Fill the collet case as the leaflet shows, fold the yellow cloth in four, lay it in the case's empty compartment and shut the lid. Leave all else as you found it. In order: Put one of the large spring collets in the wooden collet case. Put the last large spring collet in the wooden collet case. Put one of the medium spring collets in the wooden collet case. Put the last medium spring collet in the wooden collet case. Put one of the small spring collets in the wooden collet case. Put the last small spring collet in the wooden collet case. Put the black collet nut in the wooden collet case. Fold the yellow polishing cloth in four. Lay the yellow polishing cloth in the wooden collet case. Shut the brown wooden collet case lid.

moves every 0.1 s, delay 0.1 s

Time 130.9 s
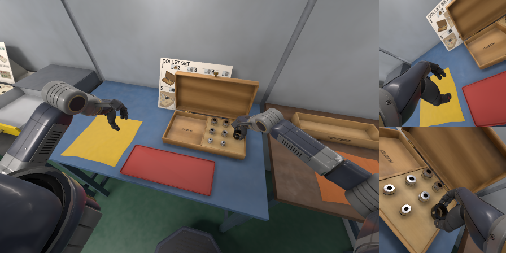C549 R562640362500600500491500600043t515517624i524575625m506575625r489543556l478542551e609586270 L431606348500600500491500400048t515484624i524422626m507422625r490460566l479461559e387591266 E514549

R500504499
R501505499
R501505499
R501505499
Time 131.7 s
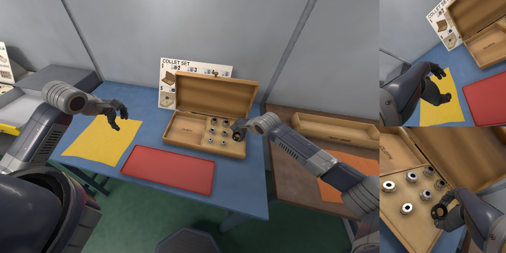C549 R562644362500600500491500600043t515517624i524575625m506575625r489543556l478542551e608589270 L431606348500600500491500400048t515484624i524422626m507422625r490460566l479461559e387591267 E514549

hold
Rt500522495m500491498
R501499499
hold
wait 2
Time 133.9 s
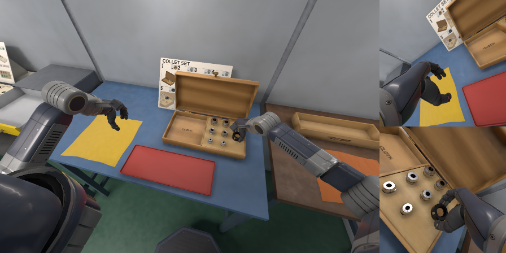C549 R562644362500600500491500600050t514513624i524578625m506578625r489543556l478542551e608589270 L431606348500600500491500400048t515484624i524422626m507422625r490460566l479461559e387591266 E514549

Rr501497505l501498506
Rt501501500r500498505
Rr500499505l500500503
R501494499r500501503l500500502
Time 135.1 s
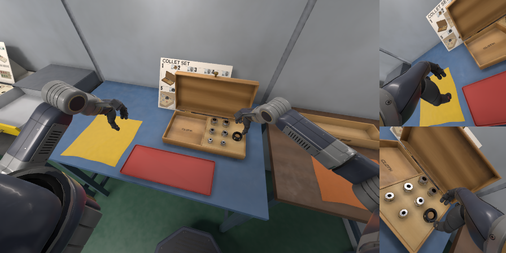C549 R562628362500600500491500600055t515512624i524582625m506582625r490540566l478539559e611581272 L431605348500600500491500400048t515484624i524422626m507422625r490460566l479461559e387591266 E514549

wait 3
Lt500502501i499497501m499503499
Lt500510501i497489501m498516491
Lt500519501i495480500m499531473
Lt500523499i494478498m500527462
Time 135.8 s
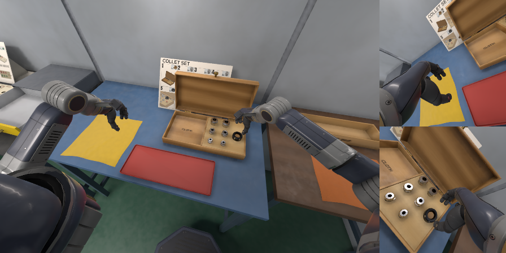C549 R562628362500600500491500600055t515512624i524582625m506582625r490540566l478539559e611581272 L431605348500600500491500400050t515487625i523418627m505428623r490460566l479461559e387591266 E514549

Lt500518497i494484497m502515462
Lm501505480
Lm500501491
Lm500501496
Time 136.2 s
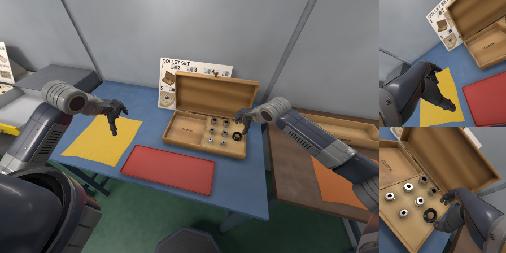C549 R562628362500600500491500600055t515512624i524582625m506582625r490540566l478539559e611581272 L431605348500600500491500400071t515511623i516395624m506456578r490460566l479461559e387591266 E514549

hold
hold
Rt500498501i499503501m500496499
Rt500491501i497511501m499480490
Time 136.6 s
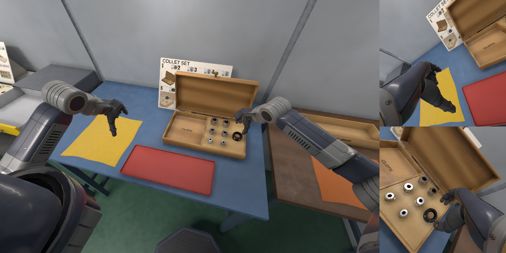C549 R562628362500600500491500600055t515512624i524582625m506582625r490540566l478539559e611581272 L431605348500600500491500400072t515512623i515395624m506457574r490460566l479461559e387591266 E514549

Rt500483500i494518500m499466471
Rt500480498i494518498m500471461
Rt500485497i494512497m501484463
Rt500492498
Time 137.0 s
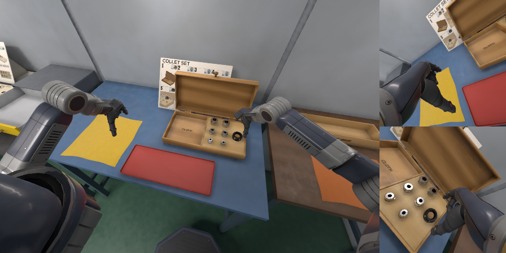C549 R562628362500600500491500600067t515493624i518602625m506546589r490540566l478539559e611581272 L431605348500600500491500400072t515512623i515395624m506457574r490460566l479461559e387591266 E514549

hold
Rm500500497
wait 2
R500499499500499500500t500503501i500498501 L502499498500501500500t500498501i500501500
R497499500501497499500t500515502i500484502 L507501496500504500500t500485501i500509501
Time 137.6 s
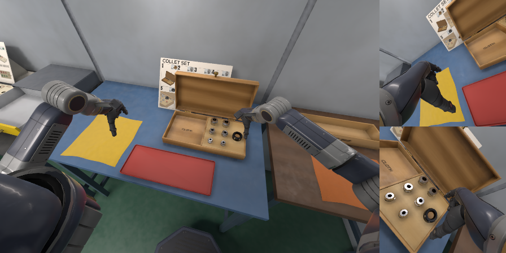C549 R562628362500600500490500600072t515488623i515606623m506544575r490540566l478539559e611581272 L431605348500600500491500400072t515512623i515396624m506457574r490460566l479461559e387591266 E514549

R494499500502493499500t500517502i500482502 L513502493500507500500t500483502i500512501
R490499501502489498500t500513500 L520504490500512500500t500487500i500511500
R487498502502486497500t500510500i500490500 L526506488501516500500t500489500i500511500
R485498502503484497500t500509500i500496500 L529507486501517500500t500490500i500511500
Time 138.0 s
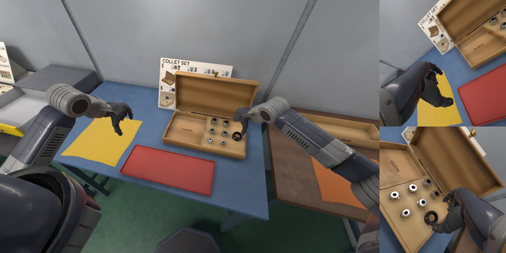C549 R558628363503600503478498597046t515505625i515588626m506544574r490540566l478539559e610581272 L438607345500600500476500403047t515495624i515410625m506457574r490460566l479461559e388593266 E514549

R485498503503483497500t500506500i500496500e496496506 L530507486500517500500t500494500i500506500m500500499e503503503
R485498503503483497500t500504500i500497500e495495507 L530506486499518500500t500499500i500501500m500499500e502502506
R484498502503484497500t500501500e495497507 L530506486500518500500t500498500i500504500e503503506
R485499502503484497500t501508499i501491499m500500498r500500498l501500499 L530507486500518499500t501489499i501513499m500500498r500500498l500500498
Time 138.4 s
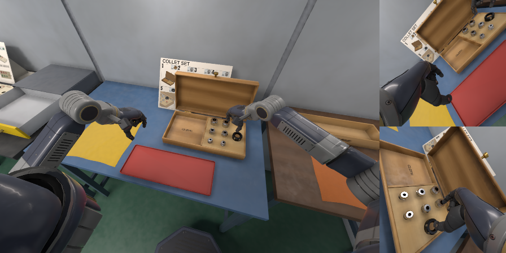C549 R551627365506599508453496588035t515512625i515582626m506544574r490540566l478539559e608580275 L451610340499600500451500413037t515488625i515417626m506456574r490460566l479461559e390595267 E514549

R485498502503483497500t500501500i500497500m500499500r500499500l501500500 L530507486500518499500t500499500i500502500m500501500r500500501l500501500
R485498502503483497500t500499500i500501500r500500501 L530507485500518500500t500502500i499497500r500500501l500500501
R485499502503484497500m500500501r500500501 L530506485500517500500m500500501
R485499502503484497500 L530506486500517500500
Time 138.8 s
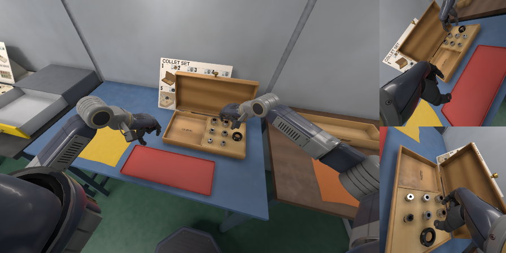C549 R545627367509599514432495573032t515514624i515579626m506543574r490540566l479539559e605580278 L464614334500600500429500430032t515486624i515421626m506457574r490460566l479461560e392597271 E514549

R485498502503483497500i500501500 L529507486500518500500e505500516
R485498503503483497500 L529507486500518499500e506499516
R485498503503484497500 L529506486500517499500
R485499502503484497500 L530506486500517500500
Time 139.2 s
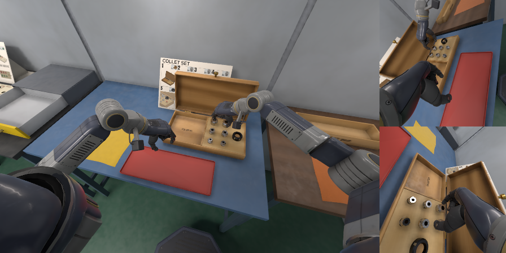C549 R538626369509597521416496553033t515513624i515580626m506544574r490540566l479539559e601580282 L477617328500600500413500451034t515487624i515420625m506457574r490460566l479461560e394598277 E514549

R485500502503483497500e488498510 L530507486500518500500
R486503502503484497500 L530507486500518500500
R487508501503485497500 L530507486500517500500
R491515500502490498500 L530506486500517499500
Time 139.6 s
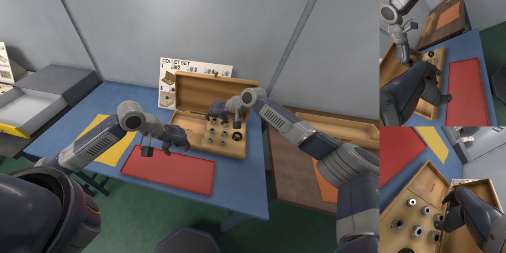C549 R531627370508596527405499531033t515513624i515580626m506544574r490540566l479539559e596579286 L490620322499600500403499477034t515487624i515420625m506457574r490460566l479461560e400598287 E514549

R497518500501496499500 L530506486500518499500
R500512499 L530507485500518500500e519496524
L530508486500517500500
L529511486500517500500
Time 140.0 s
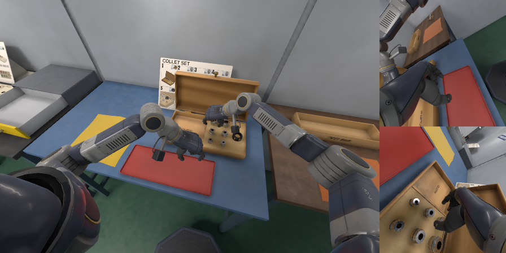C549 R529634371507596529403500524033t515513624i515580626m506544574r490540566l479539559e592583287 L504624316499600500400499505034t515487624i515420625m506457574r490460566l479461560e408598297 E514549

L526515487500516499500
R500499499 L517519491500510499500
L508520495500504500500
L502513498501502500500
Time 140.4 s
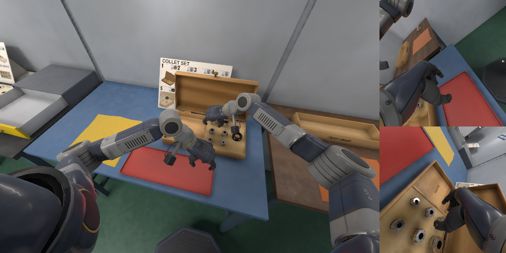C549 R529634371507596529403500525033t515513624i515580626m506544574r490540566l479539559e592583287 L513631312500600500403500524034t515487624i515420625m506457574r490460566l479461560e416599303 E514549

hold
hold
hold
hold
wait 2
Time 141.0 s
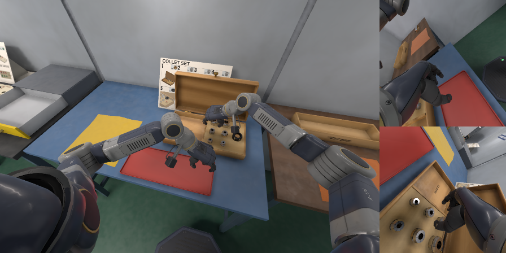C549 R529634371507596529403500525033t515513624i515580626m506544574r490540566l479539559e592583287 L513633312500600500403500525034t515487624i515420625m506457574r490460566l479461560e417601302 E514549

L499500499
hold
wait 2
Le497493505
Le494483510
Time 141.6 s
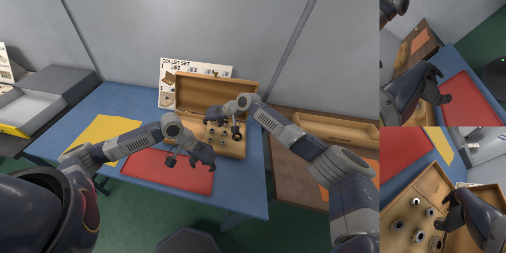C549 R529634371507596529403500525033t515513624i515580626m506544574r490540566l479539559e592583287 L513634312500600500403500525034t515487624i515420625m506457574r490460566l479461560e417601302 E514549

L500499499e493477512
Le493475512
Le495482509
hold
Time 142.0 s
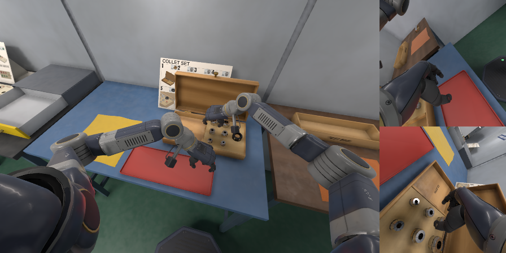C549 R529634371507596529403500525033t515513624i515580626m506544574r490540566l479539559e592583287 L513634312500600500403500525034t515487624i515420625m506457574r490460566l479461560e414592307 E514549

hold
hold
hold
Re500494502
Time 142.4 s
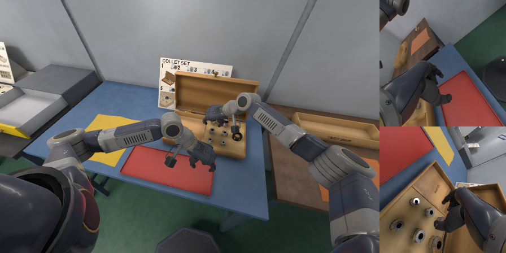C549 R529633371507596529403500525033t515513624i515580626m506544574r490540566l479539559e592583287 L513633312500600500403500525034t515487624i515420625m506457574r490460566l479461560e413590308 E514549

Re502487504
Re502487504
hold
hold
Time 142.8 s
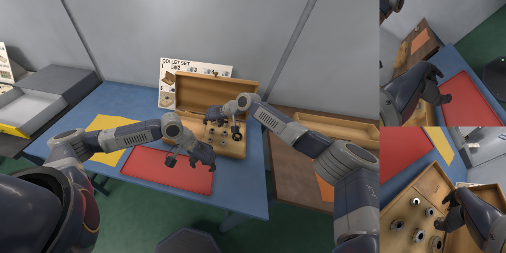C549 R529633371507596529403500525033t515513624i515580626m506544574r490540566l479539559e593579288 L513633312500600500403500525034t515487624i515420625m506457574r490460566l479461560e413590307 E514549

hold
B500502500
B500507500
B500514500
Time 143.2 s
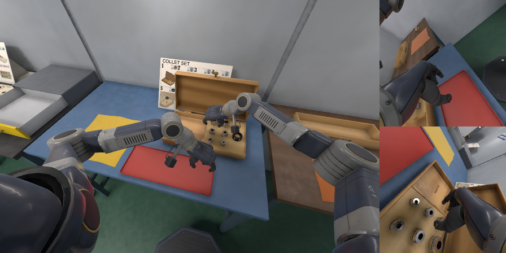C549 R529633371507596529403500525033t515513624i515580626m506544574r490540566l479539559e593578288 L513633312500600500403500525034t515487624i515420625m506457574r490460566l479461560e413590308 E514549

B499521500
B499528500
B499535499
B499541499
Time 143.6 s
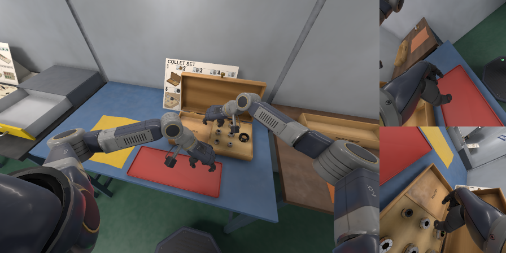C549 R529634371507596529403500525033t515513624i515580626m506544574r490540566l479539559e595578288 L513633312500600500403499525034t515487624i515420625m506457574r490460566l479461560e414590307 E514549

B498546500
B498551500
B498555499
B498559499
